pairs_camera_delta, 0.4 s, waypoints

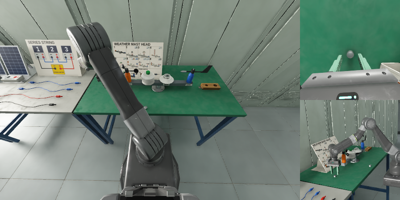R -360 -128 826, 0 65 76, -4 -76 65, 50. Base. Head 0 50. Camera 588, 0 -64 -77

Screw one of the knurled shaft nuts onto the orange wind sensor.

position x=+0 y=+14 z=+17 | base forward=+0 left=+0 turn_left=+0.0
